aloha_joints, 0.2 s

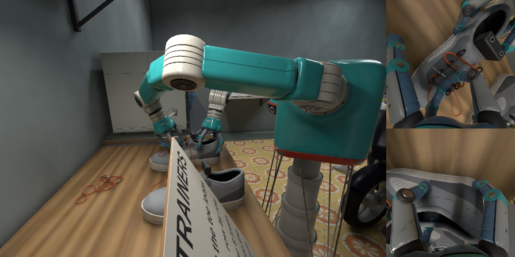R joints 92 8 -82 86 80 -58 -72, 371 172 53, 9 39 -92, -99 17 -3, 91, tips 0 -57 123, 59 0 123, 0 48 123, -54 0 123. L joints 94 57 -103 80 -48 78 -112, 465 252 80, -35 -23 -91, -71 -57 42, 0, tips 0 5 113, 95 0 109, 0 -6 114, -92 0 112. Torso joints 457. Base. Camera 100 817 364, 43 -85 -30, -89 -45 -3
[1.637, 0.988, -1.797, 1.401, -0.842, 1.368, -1.950, 0.00, 0.000, 0.005, 0.113, 0.095, 0.000, 0.109, 0.000, -0.006, 0.114, -0.092, 0.000, 0.112, 1.606, 0.136, -1.439, 1.493, 1.393, -1.016, -1.261, 0.72, 0.000, -0.057, 0.123, 0.059, 0.000, 0.123, 0.000, 0.048, 0.123, -0.054, 0.000, 0.123, 0.457, 0.000, 0.000, 0.000]

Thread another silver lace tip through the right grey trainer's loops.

[1.637, 0.979, -1.796, 1.392, -0.841, 1.370, -1.950, 0.00, 0.000, -0.016, 0.092, 0.091, 0.000, 0.112, 0.000, 0.023, 0.082, -0.088, 0.000, 0.115, 1.600, 0.138, -1.436, 1.491, 1.402, -1.013, -1.273, 0.61, 0.000, -0.021, 0.118, 0.015, -0.013, 0.117, -0.007, 0.015, 0.114, -0.006, -0.012, 0.110, 0.457, 0.000, 0.000, 0.000]
